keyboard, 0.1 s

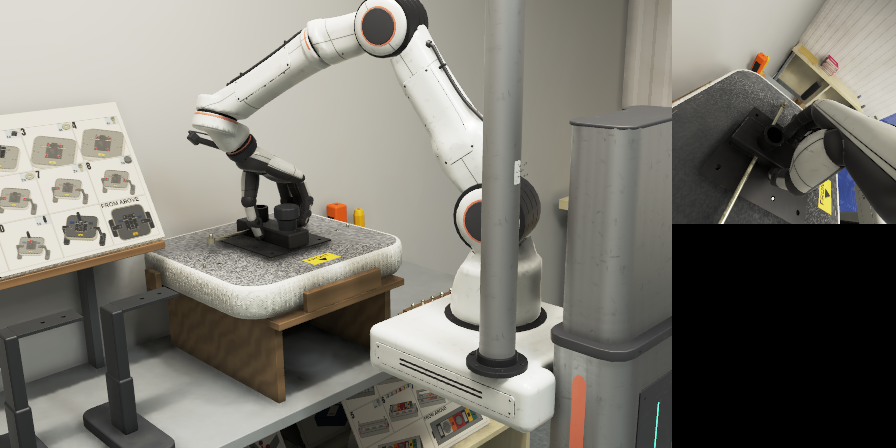R -151 462 1628, 2 100 -2, 73 0 69, 50, tips 22 31 177, 30 102 178, 6 102 179, -17 102 173, -39 100 155. Base. Camera 748, -1 27 96, 100 3 0

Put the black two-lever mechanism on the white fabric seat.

> a1 f2 x15
